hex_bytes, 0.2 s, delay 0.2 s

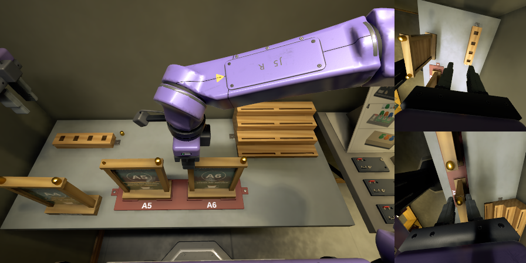R -20 416 219, 0 100 0, -1 0 100, 28. L -435 354 342, -1 100 0, -1 0 100, 34. Head -1 54. Camera 656, 0 81 58, 100 0 0

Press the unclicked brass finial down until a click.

8028017CA800800800FFF800800800800800800A3E800800
